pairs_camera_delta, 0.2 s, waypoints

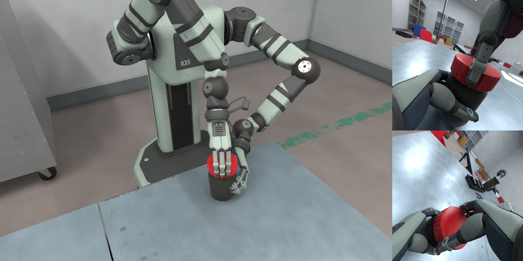R 76 87 803, 6 83 56, 1 56 -83, 76, tips 13 -7 104, 18 82 105, 4 82 105, -10 79 102. L 77 143 842, -74 63 -25, -60 -44 67, 74, tips 12 6 104, 18 -81 105, 3 -81 106, -11 -81 102. Camera 650, -4 -82 -57

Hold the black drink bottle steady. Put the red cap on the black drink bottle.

R: position x=-3 y=+2 z=-1 rotation rx=+2.3 ry=+37.1 rz=+25.2 grip=-15 thumb thumb_x=+1 thumb_y=+27 thumb_z=+3 index index_x=-2 index_y=-16 index_z=+1 middle middle_x=+0 middle_y=-10 middle_z=+0 ring ring_x=+1 ring_y=-5 ring_z=+1 | L: position x=+1 y=+1 z=-1 rotation rx=+0.3 ry=+0.1 rz=+0.2 grip=-14 thumb thumb_x=+0 thumb_y=-24 thumb_z=+3 index index_x=-1 index_y=+15 index_z=+1 middle middle_x=+0 middle_y=+8 middle_z=+0 ring ring_x=+0 ring_y=+6 ring_z=+1
